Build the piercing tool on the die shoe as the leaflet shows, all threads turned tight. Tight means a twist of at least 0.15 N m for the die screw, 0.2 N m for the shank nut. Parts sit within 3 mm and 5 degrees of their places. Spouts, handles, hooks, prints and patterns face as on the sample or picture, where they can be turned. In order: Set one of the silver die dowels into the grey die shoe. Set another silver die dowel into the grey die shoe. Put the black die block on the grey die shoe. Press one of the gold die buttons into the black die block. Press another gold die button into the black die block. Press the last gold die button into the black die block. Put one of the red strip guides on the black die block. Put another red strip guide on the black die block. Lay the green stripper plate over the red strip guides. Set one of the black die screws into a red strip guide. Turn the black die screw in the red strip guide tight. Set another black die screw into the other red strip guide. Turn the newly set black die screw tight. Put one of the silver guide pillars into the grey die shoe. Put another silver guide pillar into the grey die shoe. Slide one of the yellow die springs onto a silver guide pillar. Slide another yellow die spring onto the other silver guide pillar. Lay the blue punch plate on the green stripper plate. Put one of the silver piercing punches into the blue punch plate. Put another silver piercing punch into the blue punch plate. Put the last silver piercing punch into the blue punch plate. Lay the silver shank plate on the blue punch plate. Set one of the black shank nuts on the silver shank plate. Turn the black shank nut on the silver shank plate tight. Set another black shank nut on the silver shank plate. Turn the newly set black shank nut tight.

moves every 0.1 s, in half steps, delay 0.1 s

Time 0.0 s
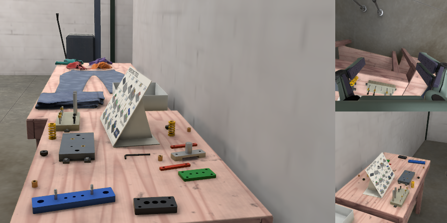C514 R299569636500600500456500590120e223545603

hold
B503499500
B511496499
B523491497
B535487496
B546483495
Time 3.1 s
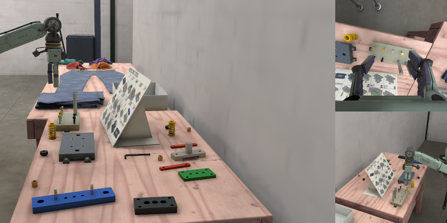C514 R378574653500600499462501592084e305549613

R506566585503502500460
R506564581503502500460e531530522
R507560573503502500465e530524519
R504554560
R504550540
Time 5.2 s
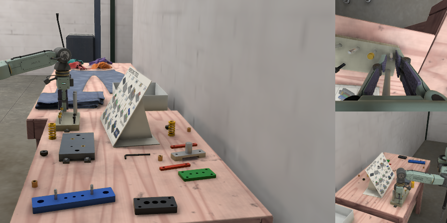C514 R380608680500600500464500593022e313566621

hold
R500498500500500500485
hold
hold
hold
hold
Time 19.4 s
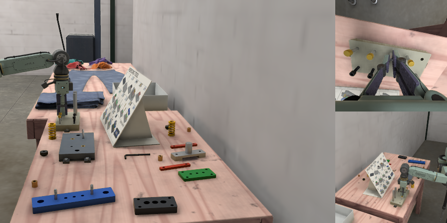C514 R384609658500600500463500593007e305564618

R500484500
R501464498
R501442498
R504428488e509460491
R512424469e508456489
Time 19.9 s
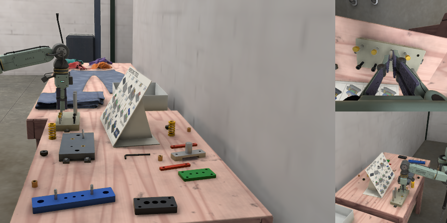C514 R384602658500600500463500593006e306561617

R521434446e507462490
R529454425500500500500e504468491
R533474408
R538490399
R540498396e510484497
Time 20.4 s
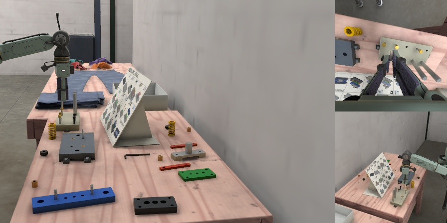C514 R389587642500600500463500593006e307552615

R541502391e516482499
R541500391e520478500
R541500394e529478501
R540502396e539496511
R539502393e550510519
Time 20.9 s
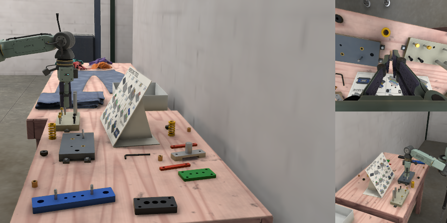C514 R401587612500600501463499593006e312546615

R539504393e556500515
R541508394e557482506
R540516396e562478502
R540522396e577504513
R537526403e581512514
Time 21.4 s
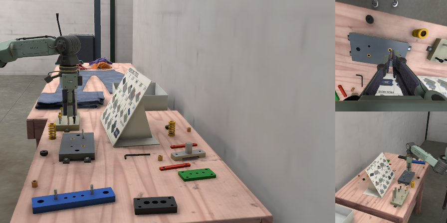C514 R411589585500600501463499593006e326544617

R533528413e576508507
R524528436e563518508
R516532457e548530512
R511532478e529528511
R505524493e509514504
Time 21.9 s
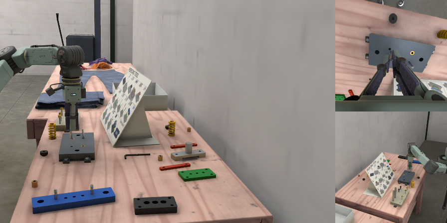C514 R417597567500600500463500593006e344548620

R501516498
R500510500
hold
hold
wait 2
R499504502
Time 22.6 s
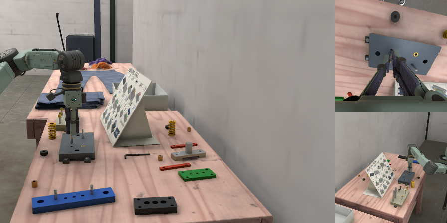C514 R418600567500600500463500593006e346550620

R499508502
R497510500
R498510499
R500510500
R500512500
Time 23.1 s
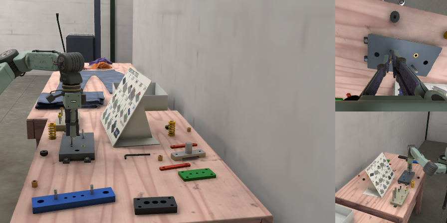C514 R417602567500600500463500593006e345551621

R500512500
R500512500
R500514500
R500518500
R500500500
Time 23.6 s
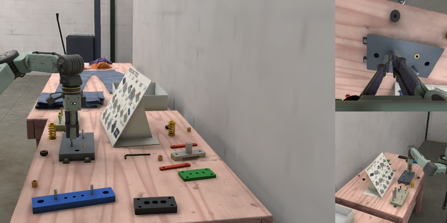C514 R417604567500600500463500593006e345552621

hold
hold
hold
hold
hold
R500498500500500500508
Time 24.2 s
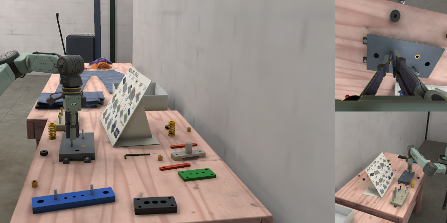C514 R417604567500600500463500593006e345552621

hold
hold
hold
R500496500
R500490500
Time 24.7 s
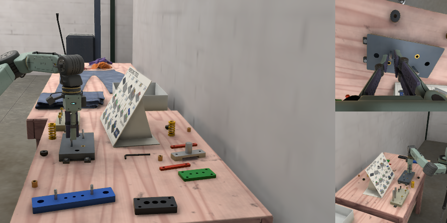C514 R417604567500600500463500593015e345552621

R500480500
R500470500
R497470500
R492480501
R490490503
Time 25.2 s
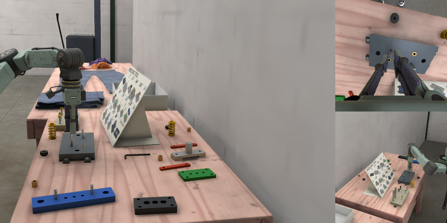C514 R417598567500600500463500593015e345550620

R494496501
hold
R500500500500500500485
hold
hold
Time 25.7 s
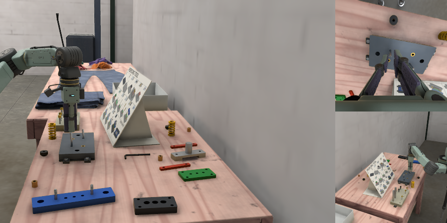C514 R416597567500600500463500593012e344550620

hold
hold
R500506500
R500512500
R498518499
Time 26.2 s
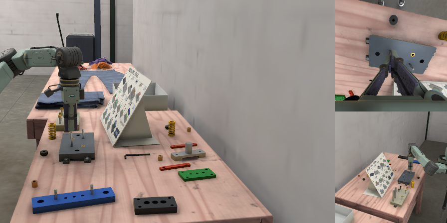C514 R416598567500600500463500593000e344550620

R498518499
R500518500
R500526503e497502500
R500532503e500504500
R498536503
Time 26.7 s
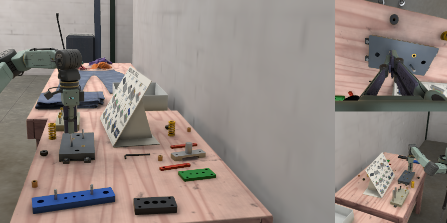C514 R416599567501600499463501593000e344551621

R498540503
R499544504
R500546503
R499546502
R499540502
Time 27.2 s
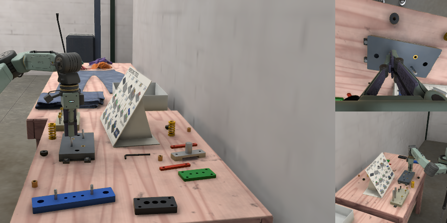C514 R416602567501600499463501593000e343552621

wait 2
R498526503
R498514503502500504540
R499496502502500504540
R501476498503500502540
R512470486503502500540
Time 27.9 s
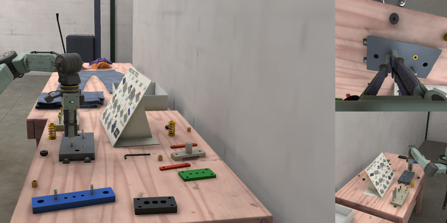C514 R416602567500600499463501593002e344553621

R523478472500502500540e535476488
R538492453500504500540e558476485
R551498438500504500540e588494484
R562500426500504500537e611508478
R566500422500504500500
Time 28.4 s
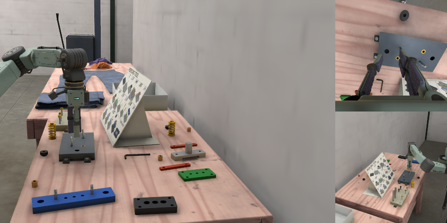C514 R423598558500600500465500594046e356548618

R568500418500506500500
R568500416500506497500
R569502417500506497500e605518449
R568502418498506499500e600522446
R568502418498506499500
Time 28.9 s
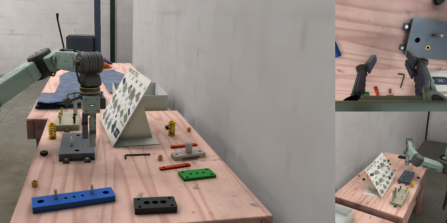C514 R439598539500600500469500595074e384548607

R568502418501506498500
R568504416501506498500
R568506418498506499500
R568510418498506499500e561504421
R567512420500506497500e556504417
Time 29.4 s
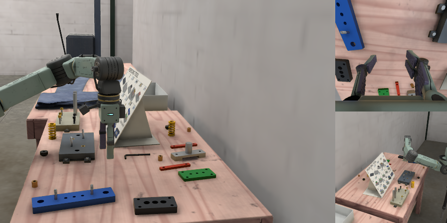C514 R458599516499600500475499597074e406551588

R569514417500506497500e555508412
R571514418500506497500e551512408
R570516419500504497500
R568516418500504497500
R567516420498506499500
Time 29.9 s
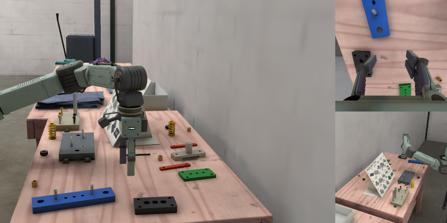C514 R475602494499600501480499598074e420553564

R566514424498506499500e525516393
R558512436500504497500
R548510446
R532518466500502497500e504510446
R520526482e501508474
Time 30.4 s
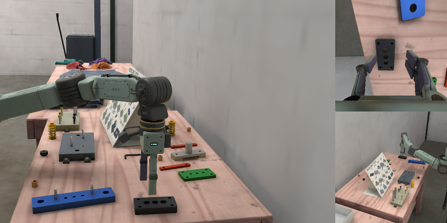C514 R490605475499600501483499599074e426558537

R512524494
R504518498
R502510501
hold
R500502500
